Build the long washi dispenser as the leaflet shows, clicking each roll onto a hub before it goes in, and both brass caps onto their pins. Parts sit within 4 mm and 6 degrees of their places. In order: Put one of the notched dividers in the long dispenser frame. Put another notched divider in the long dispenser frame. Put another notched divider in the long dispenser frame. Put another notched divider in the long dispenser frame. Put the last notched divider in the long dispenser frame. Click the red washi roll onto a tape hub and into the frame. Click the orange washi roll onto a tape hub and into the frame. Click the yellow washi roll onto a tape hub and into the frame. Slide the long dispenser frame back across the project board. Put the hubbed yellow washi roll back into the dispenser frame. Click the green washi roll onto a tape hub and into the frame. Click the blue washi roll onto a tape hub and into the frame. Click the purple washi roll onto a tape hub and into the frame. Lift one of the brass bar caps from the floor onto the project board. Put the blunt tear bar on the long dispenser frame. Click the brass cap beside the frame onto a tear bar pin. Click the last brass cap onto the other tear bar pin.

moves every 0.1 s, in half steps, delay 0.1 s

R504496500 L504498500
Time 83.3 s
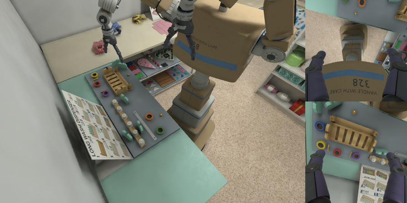C553 R442651453500600500577500436126t500426646i500574647e465564500 L531606404500600500423500564126t500575646i500426647e598538400

R504490502e503488494 L504492500
R504476502e509462491 L504478502e496482502
R504460500e513442488 L504462502e496466502
R504454500e511436489 L506456501e496460500
R502458500e509444489 L504460500e494464499
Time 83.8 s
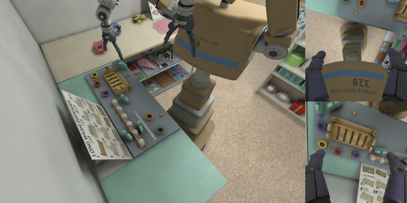C553 R442645453500600500577500436126t500426646i500574647e467557499 L531601404500600500423500564126t500575646i500426647e598534400

R502474502e507462491 L504474500e494478501
Re505484493
hold
hold
hold
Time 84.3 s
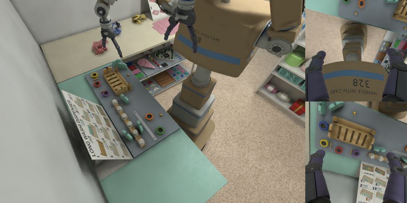C553 R442641453500600500577500436126t500426646i500574647e469549497 L531597404500600500423500564126t500575646i500426647e598529400

hold
hold
R500496504
R497494512498502500500
R492492521494506501500
R489492529492508501500e502504536
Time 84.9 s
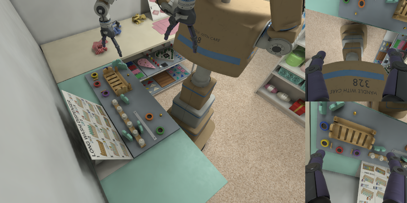C553 R441641455500600499576499435126t500426646i500574647e469549498 L531597403500600500423500564126t500575646i500426647e598528400

R488494538492508501500e505504542
R491496541490508499500e504512550
R491502545486508498500e505520560
R495510545483508496500e506528566
R503518542481508494500e506540568
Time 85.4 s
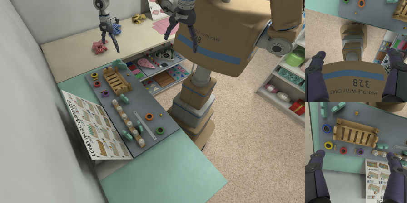C553 R437641465501599488571491430126t500426646i500574647e471551512 L531597404500600500423500564126t500575646i500426647e598528400

R512528533479506491500e504552566
R523536519476502489500
R531544502474500487500
R533556490476508481500e495584545
R532566480479520472500e487598528
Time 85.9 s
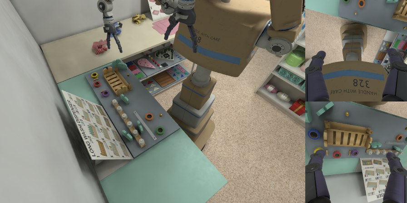C553 R442651469510594466566468432126t500426646i500574647e473566530 L531597404500600500423500564126t500575646i500426647e598528400

R538572465482526466500e483606510
R548572444485522463500e475606491
R555564425490512465500e472600467
R566558409494504466500e467590446
R567546401498498470500e465572426
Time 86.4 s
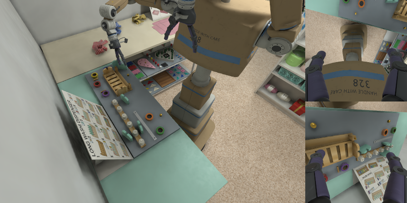C553 R456671452534580450538440430126t500426646i500574647e466597527 L531597404500600500423500564126t500575646i500426647e598528400

R566532399503492475500e465552412
R565522401508486483500e468534399
R559512408511482491500e471516393
R548504418514482500500e475496390
R534498431519480510500e483478389 L504498502
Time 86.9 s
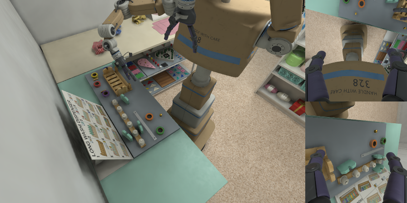C553 R471677427550577462538440430126t500426646i500574647e457604501 L531597403500600500423500564126t500575646i500426647e598528400

R520492445521480520500e487462395
R504486453521482526500e496452400
R489480463522484530500e502444403
R476474471520488534500e510440416
R469470476518490536500e513440426
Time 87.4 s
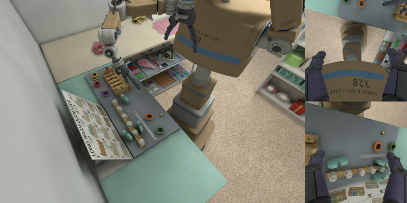C553 R470675416538591483558462428126t500426646i500574647e456595480 L531597404500600500423500564126t500575646i500426647e598528400

R464466482515490537500e517442440
R462464486513492537500e523446443
R462464488512492535500e522454451
R469470492510494529500e521466459
R477474495507496523500e515476474
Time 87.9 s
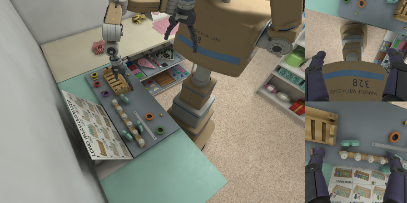C553 R459667412509600498571492430126t500426646i500574647e460580465 L531597404500600500423500564126t500575646i500426647e598528400

R488482497504498516500e510484485
hold
R502496500
hold
hold
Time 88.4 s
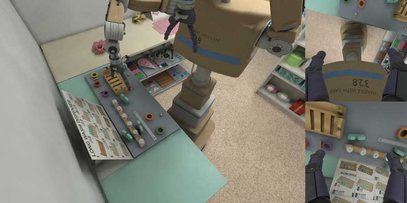C553 R455665412500600500572500431126t500426646i500574647e462576461 L531597404500600500423500564126t500575646i500426647e598529400

hold
hold
R506496501
R508494501
R506494501
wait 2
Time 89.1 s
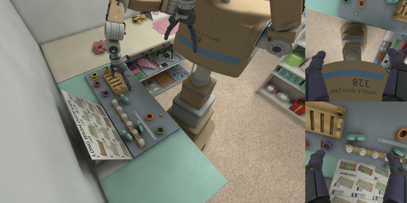C553 R456664412500600500572500431126t500426646i500574647e462576462 L531597404500600500423500564126t500575646i500426647e598529400

R504500502t500512500i500488500
R504504502
R504510502t500511499i500489499
R502512502t500507499i500490499
R502516500t500506500i500489500
R504518500t500505500i500489500
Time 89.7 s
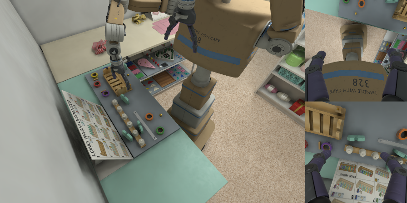C553 R456667412500600500572500431102t500440646i500559647e462577461 L531597404500600500423500564126t500575646i500426647e598529400

R504522502t500506500i500495500
R504524502t500507500i500496500
R502528502t500499500i500494500
R502532500t500508501i500479499
R502532500498500500500t500503500i500501500
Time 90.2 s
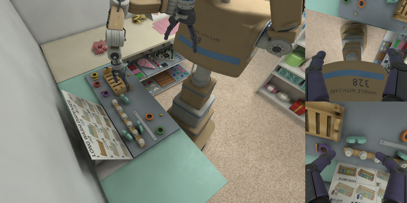C553 R456674412500600501572500431083t500448646i500548647e462582460 L531597404500600500423500564126t500575646i500426647e598529400

R504532502i500506500
R504528502i500510500
R504526502
R502524500
R502520500
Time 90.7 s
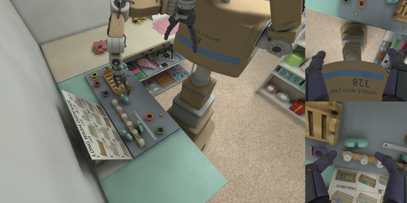C553 R456683412500600500572500431080t500451646i500547647e462587459 L531597404500600500423500564126t500575646i500426647e598529400

R504516502
R504514502
R502508500
R502506502
R504502502
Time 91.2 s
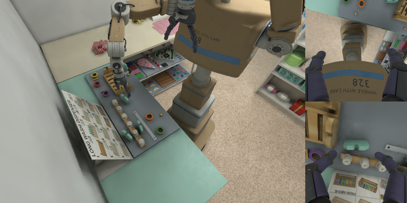C553 R456688412500600500572500431080t500451646i500548646e462590459 L531597404500600500423500564126t500575646i500426647e598529400

hold
hold
R504508502
R504520502500498500500
R504532502
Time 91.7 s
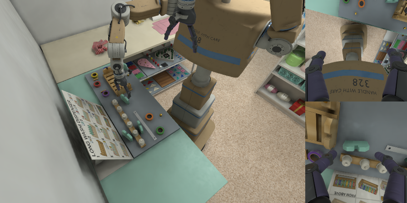C553 R456690412500600500572500431080t500451646i500548646e462591458 L531597404500600500423500564126t500575646i500426647e598528400

R502538502
R502542502500500502500
R504538502t500501500i500499500e510524481
R504526500t500506500i500493500
R502516500t500504500i500496500
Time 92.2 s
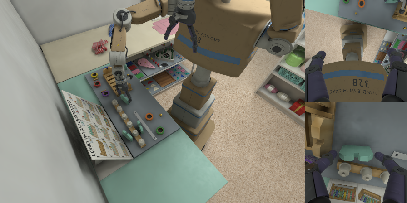C553 R456701412500600501573500432079t500452646i500547646e464598456 L531597404500600500423500564126t500575646i500426647e598528400

R502508502t500506500i500491500
Rt500501500i500501500
Ri500501500
Rt500502500i500496500
Rt500509499i500485499
Rt500515498i500477497
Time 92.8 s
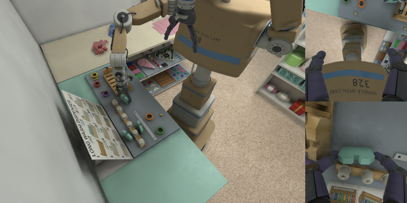C553 R456703412500600500573500432071t500456646i500544647e464599455 L531597404500600500423500564126t500575646i500426647e598528400

Rt500517498i500475496
Rt500518497i500475495
Ri500475495
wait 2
R504480500
R504462500
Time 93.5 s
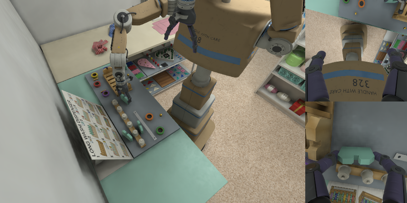C553 R456701412500600500573500432066t500458646i500541647e464599455 L531597404500600500423500564126t500575646i500426647e598528400

R502450502
R504444500500496500500
R507432495502484500500
R513424488502468500500
R517428478500450500500
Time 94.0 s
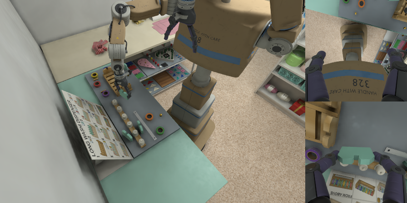C553 R457686411500600500581500441066t500458646i500541647e463588457 L531597404500600500423500564126t500575646i500426647e598528400

R522442469500436500500
R526454465502430500500e526460463
R526462463502430500500
R524470465500434500500
R521480471500442500500
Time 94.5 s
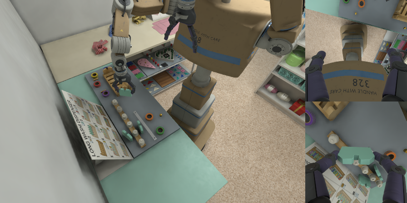C553 R462675402500600500600500492066t500458646i500541647e467580451 L531597404500600500423500564126t500575646i500426647e598528400

R514490482500456500500
R511496489500470500500
R507500495500482500500
hold
hold
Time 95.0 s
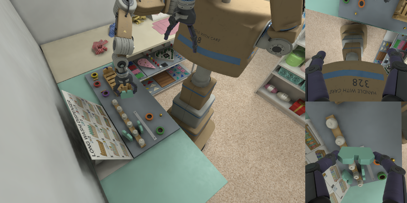C553 R464674398500600500597500523066t500458646i500541647e471578447 L531597404500600500423500564126t500575646i500426647e598528400

hold
B500498495
B500491482
B500483465
B500476450
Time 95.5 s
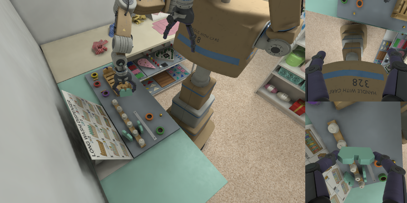C553 R461674404500600501598500519066t500458646i500541647e469578450 L529597406500600500425500566126t500575646i500426647e596528401

B500472441
B499470438
B499472442
B500478454
B500486471
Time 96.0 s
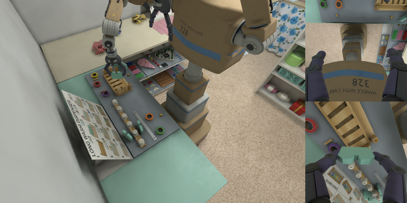C553 R443674442500600500600500498066t500458646i500541647e462578484 L510597431501600500441501580126t500575646i500426647e576528410

hold
hold
hold
hold
hold
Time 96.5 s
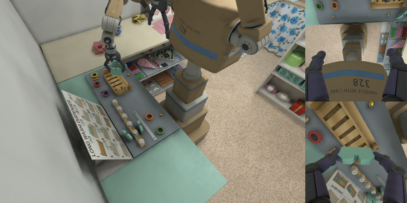C553 R442674447500600500600500495066t500458646i500541647e461578491 L508597433500600500443500582126t500575646i500426647e571528412

hold
hold
hold
R505494495500490500500
R505494491500480500500e501512492
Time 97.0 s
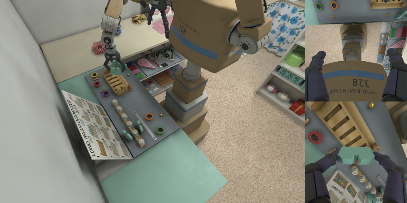C553 R442674447500600500600500496066t500458646i500541647e461578492 L508597434500600500443500582126t500575646i500426647e571528412

R508504485500468500500
R511520476500456500500
R512538466500446502500e515532458 L504498500
R514552464500442502500e519548453
R513562470500448502500e515558458
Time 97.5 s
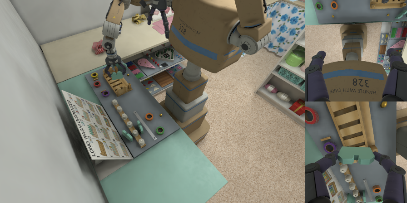C553 R444680441500600501594500533066t500458646i500541647e463582486 L508597434500600500443500582126t500575646i500426647e571529412

R509566479500460500500e520560463
R507558489500476500500e517556476
R505540495498488502500e509544489
R504520500
hold
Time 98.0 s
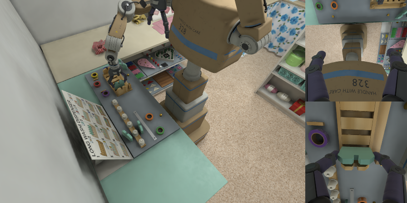C553 R445695437500600501583499557066t500458646i500541647e466596479 L508597434500600500443500582126t500575646i500426647e571528412

R504498500
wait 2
R502498502
R500500502
R502504502500500498500
R504506500
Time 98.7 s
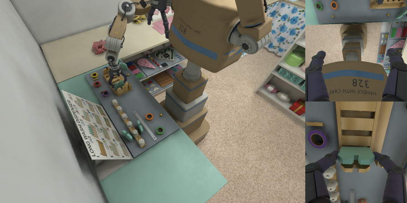C553 R444696437500600500583500556066t500458646i500541647e467597479 L508597434500600500443500582126t500575646i500426647e571528412

R504506500
R504506500
hold
hold
hold
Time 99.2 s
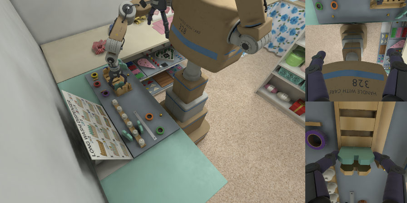C553 R445698437501600500583499556066t500458646i500541647e467599478 L508597434500600500443500582126t500575646i500426647e571528412

hold
R502496502
hold
R502496502
hold
hold
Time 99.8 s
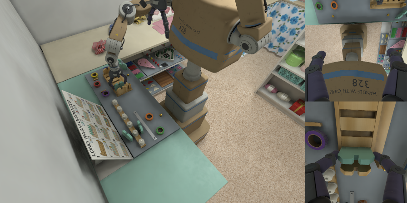C553 R444698437501600500583499556066t500458646i500541647e467599478 L508597434500600500443500582126t500575646i500426647e571528412

R502502502
R504506502
R504508502
R504506502
hold
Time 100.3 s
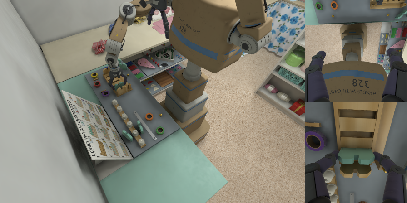C553 R444700437501600500583499556066t500458646i500541647e468600478 L508597434500600500443500582126t500575646i500426647e571528412

Rt500513499i500480497
Rt500504500i500493500
Rt500499500i500501500
R502498500t500497500i500503500
Rt500495500i500505500
Rt500492500i500508500
Rt500495500i500506500
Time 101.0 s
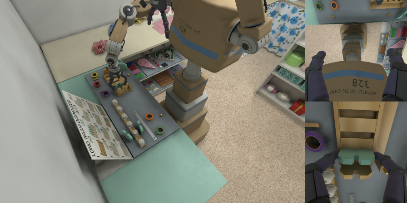C553 R444700437501600500583499556073t500455646i500545647e468601477 L508597434500600500443500582126t500575646i500426647e571528412

Ri500503500
R504496502
hold
hold
R504478502
R504460503t500498500i500501500
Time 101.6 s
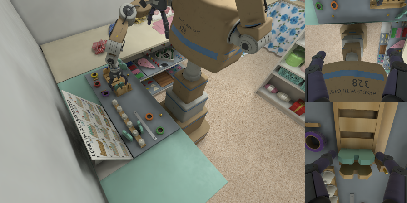C553 R444700437501600500583499556083t500450646i500550647e468601477 L508597434500600500443500582126t500575646i500426647e571528412

R503446510500506500500
R503444524500514500500
R501450560500528500500
R499464595500542500500
R498478617500548500500
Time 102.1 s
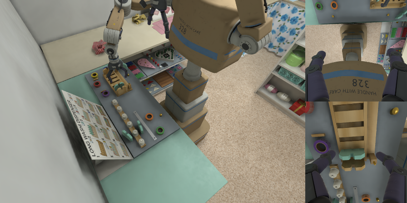C553 R444688446500600500590500544086t500448646i500550647e461591488 L508597434500600500443500582126t500575646i500426647e571528412

R497486625502548498500
R499492627502548498500e484494617
R499494625502548498500e494492614
R498498617502546498500
R499504605502544500500
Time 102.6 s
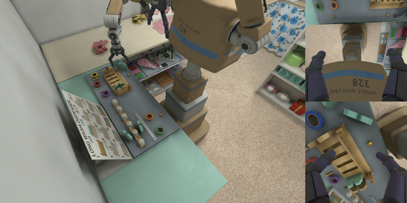C553 R443685478500600499600500501086t500448646i500550647e455588520 L508597434500600500443500582126t500575646i500426647e571528412

R499510579500536500500
R502514550500526500500
R503508524502514500500
R503500506
hold
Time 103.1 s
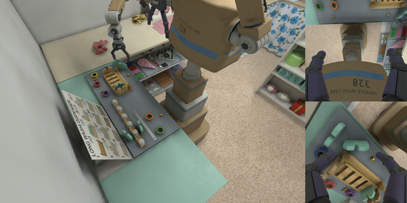C553 R443688493500600500597500477086t500448646i500550647e458590536 L508597434500600500443500582126t500575646i500426647e571528412

R504496500500500500500
R504498500
R502508500
R502520500
R502530500
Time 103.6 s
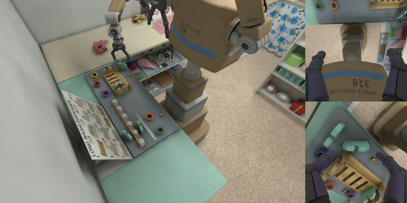C553 R443690493500600500597500477086t500448646i500550647e458591536 L508597434500600500443500582126t500575646i500426647e571528412

R502536500500500500500
R502538498
R504536500t500506500i500496500
R504528500
R504518500i500496500
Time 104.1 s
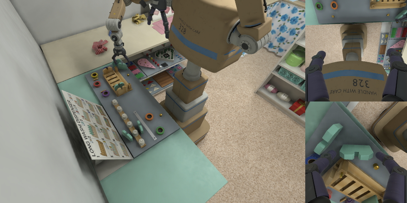C553 R443701493500600500597500477079t500453646i500548647e457597533 L508597434500600500443500582126t500575646i500426647e571528412

Ri500496500
R502500500t500501500
Rt500501500
Ri500496500
Rt500506500i500488499
Rt500505500i500495500
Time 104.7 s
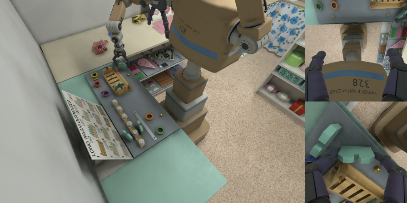C553 R443702493500600500597500477072t500455646i500543647e457598533 L508597434500600500443500582126t500575646i500426647e571528412

Rt500502500i500498500
Rt500508499i500490499
Rt500514499i500479497
Rt500517498i500475495
Rt500516498
Rt500518498i500474495
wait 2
R504478500
R504462500
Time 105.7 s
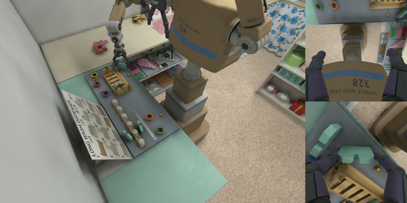C553 R443702493500600500597500477066t500458646i500540647e457597533 L508597434500600500443500582126t500575646i500426647e571528412

R504450500
R502442498500498500500
R502428486500490500500e498458498
R502422466500480500500
R500436434502466500500
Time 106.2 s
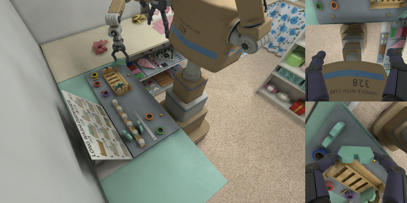C553 R443689492500600499598500479066t500458646i500540647e458591535 L508597434500600500443500582126t500575646i500426647e571528412

R499462405502452500500
R497486390502448500500
R496500386500450500500
R498514385500450500500
R499524389498448502500
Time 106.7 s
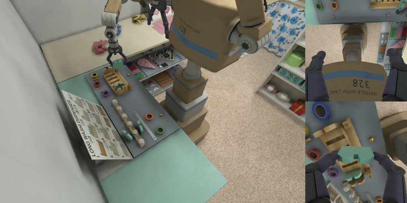C553 R441681468500600500598500519066t500458646i500540647e455586513 L508597434500600500443500582126t500575646i500426647e571528412

R499536405498452502500
R497544426498460502500
R498548452498472502500
R500542480498486502500
R502526496
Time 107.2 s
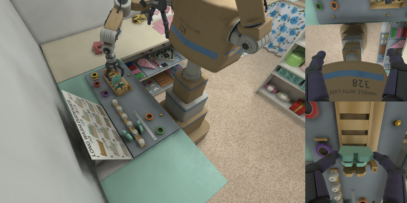C553 R440691445501600500584499555066t500458646i500540647e462594487 L508597434500600500443500582126t500575646i500426647e571528412

hold
R502498502500500502500
hold
hold
R504494502502500502500
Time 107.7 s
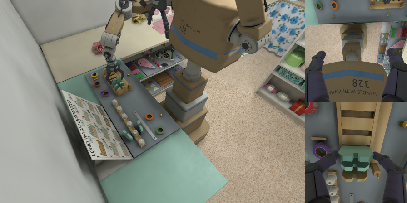C553 R439695445500600500582500557066t500458646i500540647e463596486 L508597434500600500443500582126t500575646i500426647e571528412

R504492500506500503500
hold
R504496500
R502500502
R502504502
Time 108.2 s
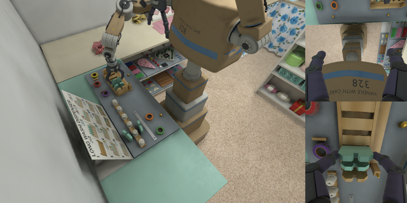C553 R439694445499600503582499557066t500458646i500540647e464596484 L508597434500600500443500582126t500575646i500426647e571528412

R504508502502500500500
R504506500
R504502500
hold
hold
